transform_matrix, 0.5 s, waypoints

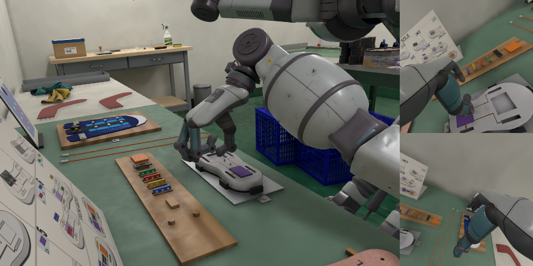R 654 -171 439, 0 0 -100, 100 0 0, 119, tips 21 -14 152, 30 130 154, 6 130 155. L 629 124 61, 2 0 -100, -97 -26 -2, 25, tips 24 -26 133, 25 -90 135, 9 -55 92. Camera 795 776 351, -21 -92 -32, -97 24 -7
right matrix: 0.000 1.000 0.001 0.654 1.000 0.000 0.003 -0.171 0.003 0.001 -1.000 0.439; gripper: 0.119; thumb: 0.021 -0.014 0.152; index: 0.030 0.130 0.154; middle: 0.006 0.130 0.155
left matrix: 0.255 -0.967 0.019 0.629 -0.967 -0.255 0.003 0.124 0.002 -0.019 -1.000 0.061; gripper: 0.025; thumb: 0.024 -0.026 0.133; index: 0.025 -0.090 0.135; middle: 0.009 -0.055 0.092

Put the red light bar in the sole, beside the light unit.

right matrix: 0.000 1.000 0.001 0.654 1.000 0.000 0.004 -0.171 0.004 0.001 -1.000 0.439
left matrix: 0.215 -0.977 0.015 0.750 -0.977 -0.214 0.009 0.073 -0.005 -0.017 -1.000 0.049
